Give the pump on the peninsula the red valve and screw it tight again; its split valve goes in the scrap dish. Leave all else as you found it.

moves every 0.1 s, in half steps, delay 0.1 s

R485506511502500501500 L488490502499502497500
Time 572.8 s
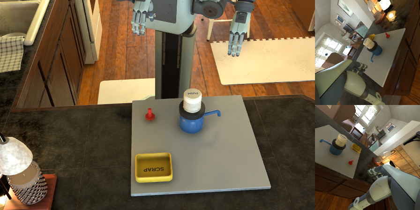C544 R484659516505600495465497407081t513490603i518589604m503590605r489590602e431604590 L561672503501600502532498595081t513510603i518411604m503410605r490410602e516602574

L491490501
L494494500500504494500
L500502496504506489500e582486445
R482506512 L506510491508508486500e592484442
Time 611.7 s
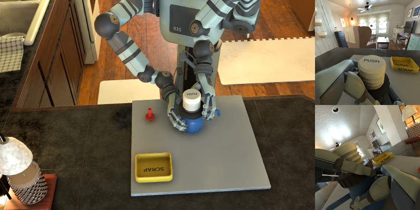C544 R520709451580517442442499419074t513496605i517583605m503582607r490582604e442662519 L522697450443572461443499582081t507523597i518404601m504402604r489399598e560610505

L495498491498558499500
L496498490498560499500
L496498490498562499500
L496498490499568497500
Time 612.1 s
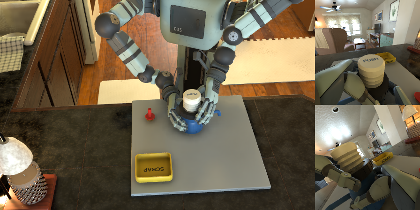C544 R520709451580517442442499419074t513496605i517583605m503582607r490582604e442662519 L522697449431572489484499599081t507523597i518404601m504402604r489399598e594620498

L496500490501580498500
L494500489500594500500
L493500486499600502500
L493500484498602499500
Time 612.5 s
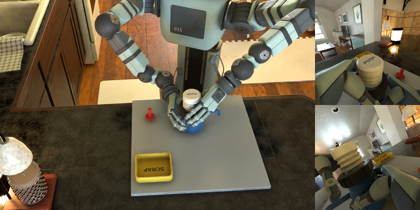C544 R520709451580517442442499419074t513496605i517583605m503582607r490582604e442661519 L522697450437571530542499591081t507523597i518404601m504402604r489399598e608633495

L493500486498602499500
L488502491501600498500
L491504496501586498500
L492502499501566498500
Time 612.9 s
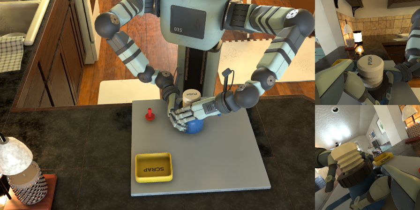C544 R520709451580517442441499419074t513496605i517583605m503582607r490582604e441661519 L522697449474572564593500538081t507523597i518404601m504402604r489399598e591641482

L496502499500536500500
L496502499
L496502499503502499500
L496502499
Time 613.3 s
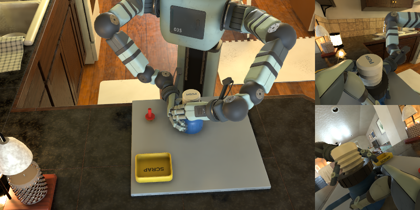C544 R520709450580517442441499419074t513496605i517583605m503582607r490582604e442661519 L522697449494572569600500508081t507523597i518404601m503402604r489399598e581647477

hold
hold
hold
hold
L498502495
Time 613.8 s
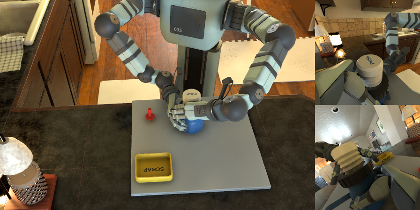C544 R520709451580517442441499419074t513496605i517583605m503582607r490582604e442661519 L522697449495572570600500507081t507523597i518404601m503402604r489399598e581647477

hold
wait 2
Lt501499501i499509504m500513502
Lt501490505i500512505m500522504
Rt499528501r501496500 Lt503481507i500512504m500522503
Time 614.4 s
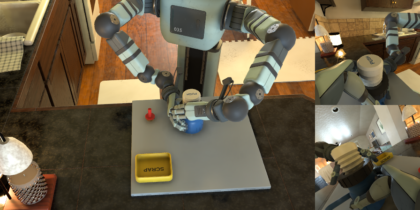C544 R520709451580517442441499419074t513496605i517583605m503582607r490582604e442661519 L522697449495572570600500507081t507522597i518406602m504404604r489399598e581648477

Lt504473506i500497499m500519500
Lt504476503i500501499m500522498
Lt502480501i500508501
Lt500480501m500522498
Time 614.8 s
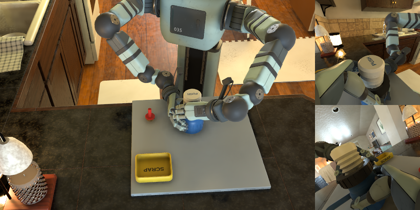C544 R520709451580517442442499419073t512496605i517583605m503582607r490582604e442661519 L522697449495572570600500507080t510507603i518412605m503417607r489399598e581648477

Li500518502
Li499522501
Li499522501
Rt501528501i498487501r501495501 Li499522501m500519499
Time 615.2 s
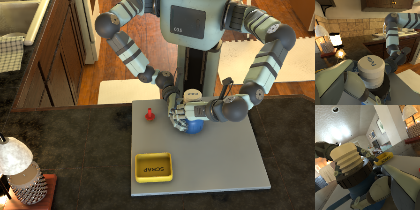C544 R521709451580517442442499419073t512496605i517583605m503582607r490582604e442661519 L522697449495572570600500507077t509508602i518418605m503419607r489399598e581648477

hold
L499504497501496498500
L501504498501474498500
L503502497499448497500
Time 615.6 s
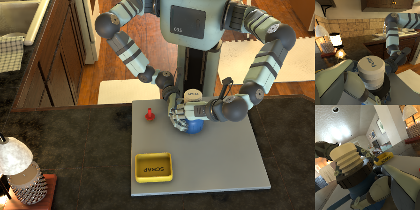C544 R521709451580517442442499419073t512496605i517582605m503582607r490582604e442661519 L522697449494572569600500508076t509509603i519420606m502420607r489399598e581647477

L507502499499424497500
L508502501500406500500e642466576
L507502505500398500500e643484583
L504504506501396498500
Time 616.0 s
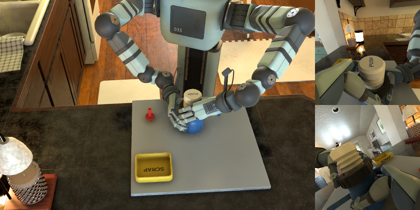C544 R520709451580517442442499419073t512496605i517582605m503581607r490582604e442661519 L522697448460572557582500557076t510508603i519419606m502420607r489399598e598638486

L500504504501396498500
Rt502528501i498488502r500496500 L499504502501400498500
L498504499500412496500t499479501
L498504499500424496500e500476522
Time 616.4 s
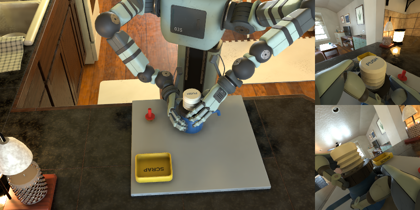C544 R520709451580517442442499419073t512497605i517583605m503582607r489582604e441661520 L523696449431571515522500598077t511508603i519419606m502419607r489399598e608631496

L498504499501430498500e478474511
Rm501485499r501495500 L498504499501434498500
L496504499499438497500
R496508500 L494506498499440497500
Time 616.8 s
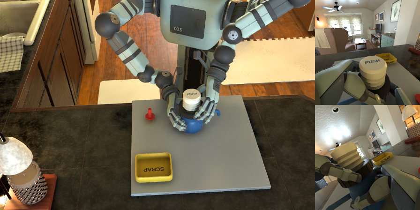C544 R520709451580517442442499419073t513497605i517583605m503582607r489582603e442662519 L523696449433572480471499596077t510509603i519419606m502420607r489399598e588618497

Rr501494501 L494506498501434498500e395472531
L494506498500422500500
L493506497497416501500
L491504494498422499500e414506539
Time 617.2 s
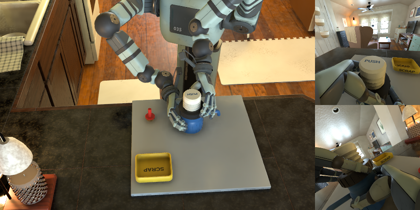C544 R520709451580516442442499419073t513497605i517583605m503582607r489582603e442662519 L523696450450572452430499571077t511509603i519419606m502420607r489399598e554612505

L491504494498434499500e446508528
L494504493498460499500e488502508
Le523490496
hold
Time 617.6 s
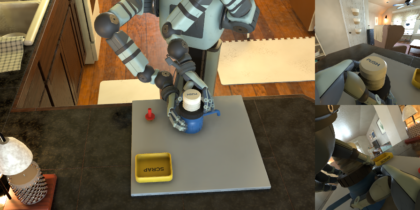C544 R520709451580516442442499419073t513497605i517583605m503582607r489582604e442662519 L522696450476572434406500534077t509509603i519419606m502420607r489399598e534616512

hold
Lt498490502i500501501m500497500
Rt499527501 Lt495512494i501487496m500482497
Lt495518490i502483494m500478495
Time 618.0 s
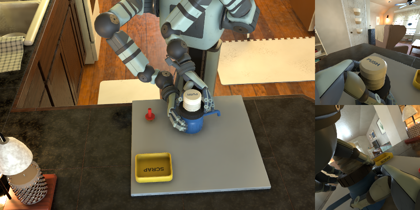C544 R520709451580517442442498419073t513497605i517583605m503582607r489582604e442662519 L522696450477572434406500533078t510509603i519418606m502419607r489399598e534616512

Lt496518489i502481492m500479494
Li500493497m500492499
Lt501502499i499500500m501502501
Lt501497503i498504502
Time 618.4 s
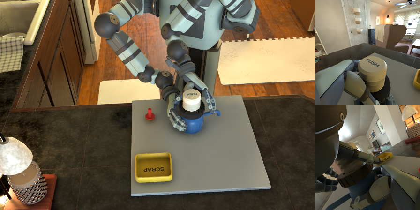C544 R520709451580517442442499419073t513497605i517583605m503582607r489582604e442662519 L523696450477572434405500533081t505528593i521399599m502396602r489399598e534617511

Lt501495505m501504501
Lt501496503
Lm500501500
hold
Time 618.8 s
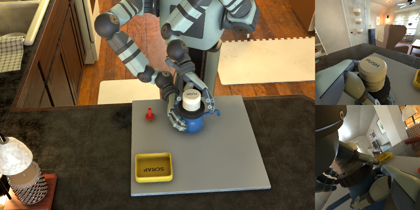C544 R520709451580517442442498419073t513497605i517583605m503582607r489582604e442662519 L523696450477572434405500533081t507522598i519403601m503401604r489399598e533617512

hold
L499502493500524500500
L501502492500552500500
L503504493503570499500
L501504492503580499500
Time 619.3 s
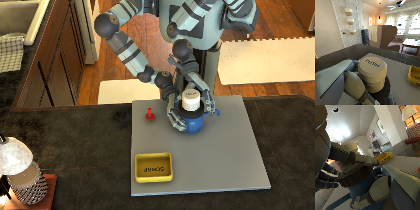C544 R520709451580517442442498419073t513497605i517583605m503582607r489582604e442662519 L523696449465572439413500549081t506523597i519403601m503402604r489399598e540614511

L499504493500578500500
L499502493500568500500
L497500492500560500500
L495498491498558499500
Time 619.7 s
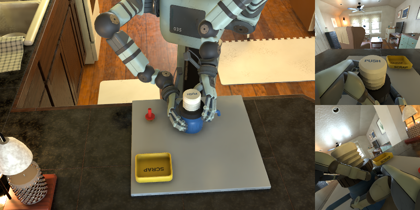C544 R520709451580517442442498419073t513497605i517583605m503582607r489582604e442662519 L523697449439572468452499588081t506523597i519403601m503402604r489399598e570611502

Rt498528501i499487502 L496498490498560499500
L496498490499564497500
L496500490499568497500
L494500489500582500500
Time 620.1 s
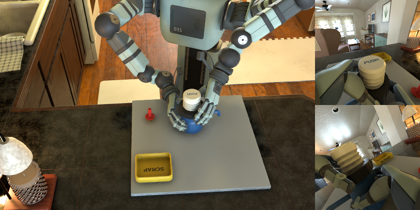C544 R520709451580517442441499419073t512497605i517583605m503582607r489582604e442662519 L522697449431572497495499600081t506523597i519403601m503402604r489399598e601625497

L494500487500594500500
L494500487498600499500
L492500488498602499500
L489500489500602500500
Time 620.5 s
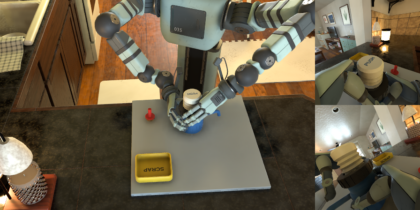C544 R520709451580517442441499419073t511497605i517583605m503582607r489582604e441662520 L522697450443572541558500582081t506523597i519403601m503402604r489399598e607635492

L488502491501600498500
Rt501528501 L489504496501586498500
L491504496503566499500
L496502499502536501500
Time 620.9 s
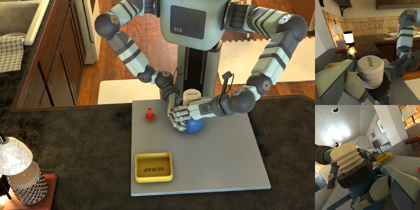C544 R520709451580517442441499419073t512496605i517583605m503582607r489582604e442661520 L522697449484572567597500524081t506523597i519403601m503402604r489399598e587643480

L498502499500512500500
hold
hold
hold
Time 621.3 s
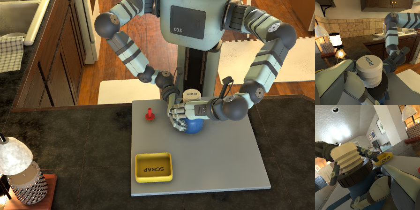C544 R520709451580517442441499419073t512497605i517583605m503582607r489582604e442661520 L522697449495572569600500507081t506523597i519403601m503402604r489399598e581647477

hold
Lt500498501i499513505m500513502
Lt501490505i499518505m500522503
Lt503480508i499518505m500522503
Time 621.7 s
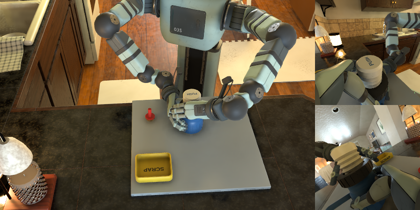C544 R520709451580517442441499419073t512497605i517583605m503582607r489582604e442661520 L522697449495572569600500508081t506523597i519406602m503404605r489399598e581647477

Lt504475507i500505502m500519500
Lt504476503i500507500m501522498
Lt502477501i500512501
Lt502477500
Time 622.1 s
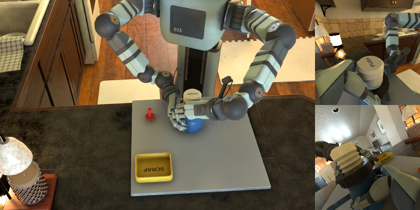C544 R520709451580517442442499419073t512496605i517583605m503582607r489582604e442661519 L522697449494572569600500508079t509509603i518416606m503418607r489399598e581647477

Lt503472500i500509501
L497502497t503473500
Lt503474500i499510502m500522498
Lt502475500
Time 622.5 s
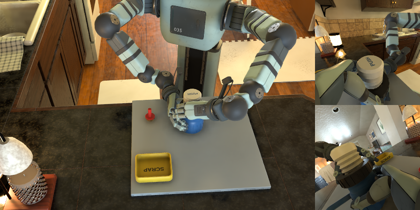C544 R520709451580517442442499419073t512496605i517583605m503582607r489582604e442661519 L522697449494572569600500508077t510507603i519417605m503418607r489399598e581647477

hold
L497502497501496498500
L499502497501474498500
L503502499501448498500
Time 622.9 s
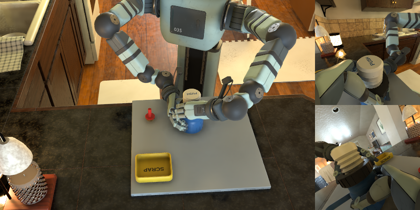C544 R520709451580517442442499419073t512496605i517583605m503582607r489582604e442661520 L522697449494572569600500508078t511506603i519416605m502417607r489399598e581647477

L506502500500424500500
L506502502500408500500e642468576
L504502506501400498500
L502502505499398497500
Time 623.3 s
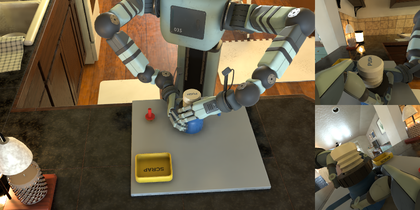C544 R520709451580517442442499419073t512496605i517583605m503581607r489582604e442661520 L522697449460572557582500557077t511506603i519415605m502417607r489399598e599638486

L499502504499396497500
L497502503501398498500
L497502501501412498500e523478535
L496502499500426496500e503480519
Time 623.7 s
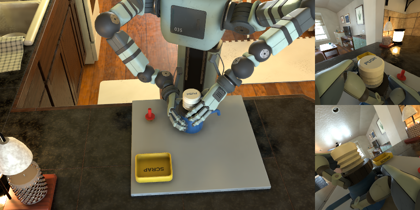C544 R520709451580517442442499419073t513497605i517583605m503582607r489582604e441661520 L522696450431571515521500598077t512505604i519414605m502416607r489399598e608631497

L497504497500434496500e479474509
L497504497501436498500
L494504498501438498500
L494504500501438498500
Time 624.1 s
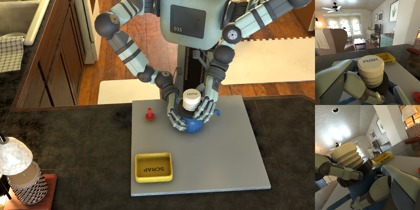C544 R520709451580517442442499419073t512497605i517583605m503582607r489582604e441662519 L522696450433572481472499596078t514505604i519414605m502416607r489399598e589619497

L494502500500434500500
L494502498500424500500e388488537
L493502497498416499500
L493502497498420499500e415508541
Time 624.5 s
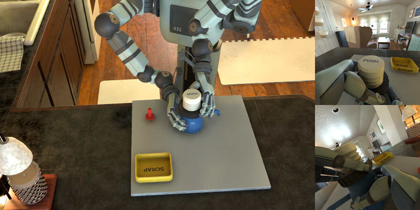C544 R520709451580517442442499419073t512497605i517583605m503582607r489582604e442662519 L522696451450572452430499572078t513505604i519414605m502416607r489399598e553611505

L491502496498434499500e447508531
L493502495498462499500e490498509
Le523486496
hold
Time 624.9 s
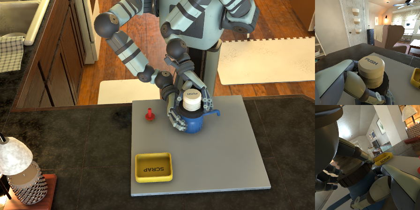C544 R520709451580517442442499419073t512497605i517583605m503582607r489582604e442662519 L521696451477572434406500533077t514505604i519414605m502416607r489399598e533617512

Rt501528501i497487501m502486499r501495500
Lt496494501i500494498m500502501
Lt492516494i502482492m500484497
Lt493518492i502480490m500478494
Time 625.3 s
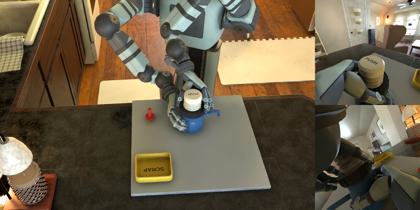C544 R520709451580517442442498419073t513497605i517583605m503582607r489582603e442662519 L522696451477572434405500533079t513506604i519414605m502416607r489399598e533617512

Rr501494501 Lt495519490m500478493
Lt498512492i499500500m500493498
L495502496500500500500t500503498i499506504m501503501
Lt501498502i498508505m501507503
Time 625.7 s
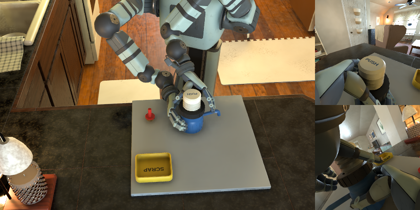C544 R520709451580517442442498419073t513497605i517583605m503582607r490582603e442662519 L522696450477572434406500533081t506526594i520395596m502394601r489399598e533617512

Lt501496503m501505502
L495500496m501503501
hold
hold
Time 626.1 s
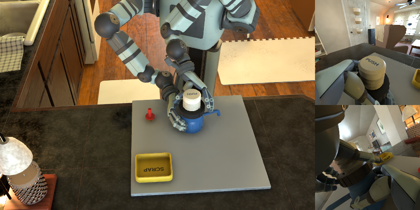C544 R520709451580517442442498419073t513497605i517583605m503582607r490582603e442662519 L522696450477572434406499533081t507523597i518403601m503401604r489399598e533617512

hold
L496496494501506498500
L497490492501516498500
L499484493498524499500
L498480495498530499500
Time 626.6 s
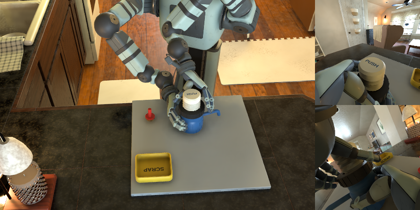C544 R520709451580517442442499419073t513497605i517583605m503582607r490582604e442662519 L522695450473572436407500538081t507523597i518403601m503402604r489399598e535615512

L497478497498532499500
L498476495500532500500
R496506499 L498476495500532500500
L499478493498530499500
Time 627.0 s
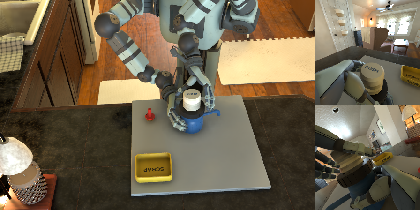C544 R520709451580517442442498419073t513497605i517583605m503582607r490582604e442662519 L522690450459571443419500558081t507523597i518403601m503402604r489399598e546609513

L499482493498524499500
L496488494498516499500
L496494494499508497500
L497500497501502498500
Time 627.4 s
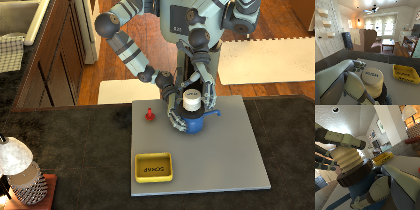C544 R520709451580517442442499419073t513497605i517583605m503582607r490582604e442662519 L522686450449570451431500572081t507523597i518403601m503402604r489399598e557606513

L497500497
hold
hold
Rt500528501i499487502m501486499r501495501
L497500492
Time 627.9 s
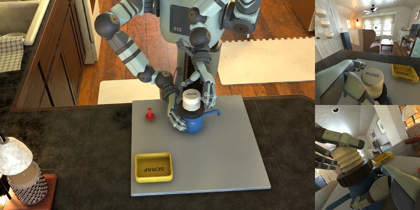C544 R520709451580517442442499419073t513497605i517583605m503582607r490582604e442662519 L522685450449571452432500573081t507523597i518403601m503402604r489399598e558606513

hold
L498500495
hold
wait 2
Lt500499501i499513505m500513502
